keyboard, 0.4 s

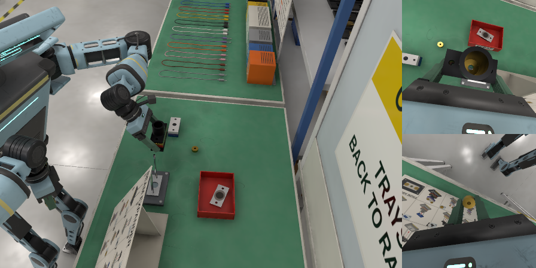R -395 815 531, 0 100 -1, -57 0 82, 27. L -115 836 810, 61 79 -6, -9 0 -100, 92. Base. Camera 1041, 3 71 71, 100 -4 0

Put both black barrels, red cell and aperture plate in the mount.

R> x5 L> a17 f7 s58 x12
